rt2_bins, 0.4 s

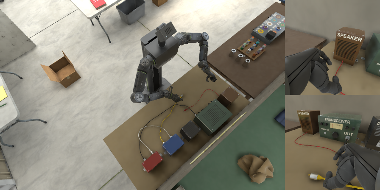R 418 -75 78, -5 62 -78, 99 10 1, 20, tips 13 17 91, 14 62 91, 5 36 63, -8 34 55, -18 33 50. L 503 252 112, 50 -50 -71, -70 -71 0, 20, tips 14 -17 90, 14 -62 92, 5 -36 63, -9 -34 55, -18 -33 50. Base. Camera 828 -661 1674, -38 18 -91, 61 79 -10

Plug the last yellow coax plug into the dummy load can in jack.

0 124 142 105 127 128 139 190 128 128 128 128 128 128 128 128 128 128 128 128 128 128 128 128 128 128 128 128 128 192 128 128 128 128 128 128 128 128 128 128 128 128 128 128 128 128 128 128
